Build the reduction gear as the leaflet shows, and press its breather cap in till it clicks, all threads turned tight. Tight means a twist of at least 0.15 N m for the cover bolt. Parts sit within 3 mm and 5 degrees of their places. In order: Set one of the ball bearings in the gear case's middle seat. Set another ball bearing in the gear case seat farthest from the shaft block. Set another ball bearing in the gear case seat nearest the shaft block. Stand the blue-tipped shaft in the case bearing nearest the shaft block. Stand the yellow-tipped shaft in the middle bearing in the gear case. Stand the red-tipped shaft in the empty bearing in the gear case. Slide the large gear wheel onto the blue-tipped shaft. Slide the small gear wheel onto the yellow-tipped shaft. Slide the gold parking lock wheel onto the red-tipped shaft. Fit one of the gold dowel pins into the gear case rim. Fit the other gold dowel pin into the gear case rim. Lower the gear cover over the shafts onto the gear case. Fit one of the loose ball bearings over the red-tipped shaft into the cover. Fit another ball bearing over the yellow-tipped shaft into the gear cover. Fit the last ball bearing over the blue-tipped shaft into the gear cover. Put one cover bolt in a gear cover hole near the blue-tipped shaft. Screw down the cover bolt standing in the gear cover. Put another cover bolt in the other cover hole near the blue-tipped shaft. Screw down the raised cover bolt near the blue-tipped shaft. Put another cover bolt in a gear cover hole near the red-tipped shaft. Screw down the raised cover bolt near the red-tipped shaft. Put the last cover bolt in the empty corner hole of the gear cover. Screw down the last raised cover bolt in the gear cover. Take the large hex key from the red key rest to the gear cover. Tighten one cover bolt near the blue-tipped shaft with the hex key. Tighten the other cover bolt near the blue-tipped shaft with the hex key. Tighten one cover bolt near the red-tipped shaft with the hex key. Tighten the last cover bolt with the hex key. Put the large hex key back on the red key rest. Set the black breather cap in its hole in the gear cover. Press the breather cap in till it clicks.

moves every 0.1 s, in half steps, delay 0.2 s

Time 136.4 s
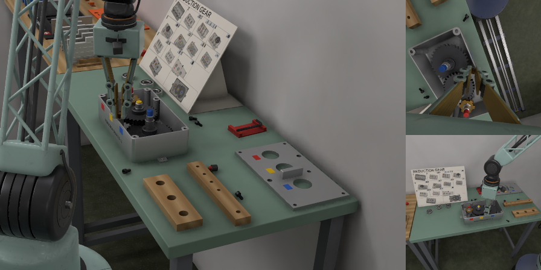C528 R451693651500600500400500507010e438522571

hold
R500500500
hold
hold
hold
R500500500500500500516
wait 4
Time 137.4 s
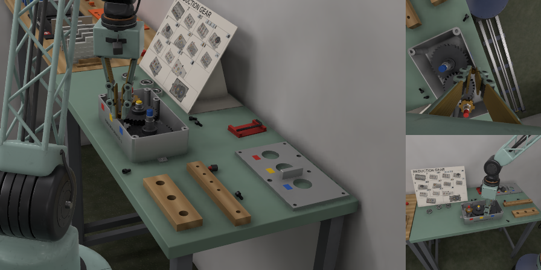C528 R451693651500600500400500507023e438522571

hold
R501492502
R504472502500498500500
R507460505500492500500
R514464512500478500500
